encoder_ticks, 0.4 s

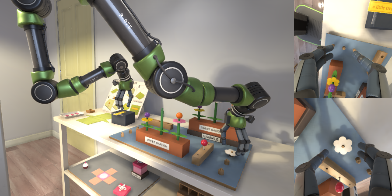R joints 27 33 55 -140 87 -90, 628 -422 816, 0 0 -100, -49 -87 0, 73, tips 0 -45 146, 12 45 147, -12 45 147. L joints -30 -1 120 150 92 36, 448 79 925, -2 8 -100, 96 27 0, 47, tips 0 33 145, 12 -31 147, -12 -32 147. Torso joints 644. Camera -75 -640 1114, 68 71 -16, 72 -69 3
2356,2422,2672,456,3039,1026,73,0,-45,146,12,45,147,-12,45,147,1703,2042,3418,3752,3090,2454,47,0,33,145,12,-31,147,-12,-32,147,644

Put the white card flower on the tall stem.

2357,2433,2613,459,3002,993,62,0,-39,146,12,41,147,-12,40,147,1703,2042,3418,3752,3091,2454,47,0,33,145,12,-31,147,-12,-32,147,644
